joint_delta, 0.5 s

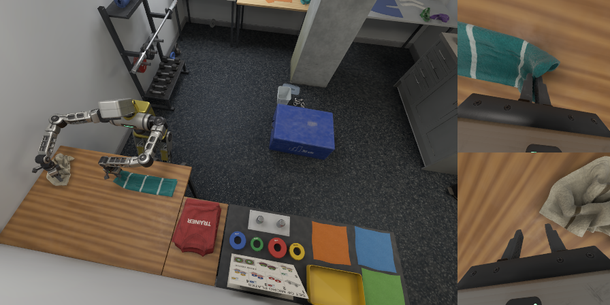R joints 110 65 -122 77 -80 64 -133, 525 -459 940, 26 1 -97, -59 -79 -16, 46. L joints 86 2 -93 85 -100 90 -97, 424 -55 907, 10 7 -99, 0 -100 -7, 7. Torso joints 401. Base. Camera 859 855 2361, -48 -6 -87, -17 98 2

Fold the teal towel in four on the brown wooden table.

L532560525562530530496501 B500500500
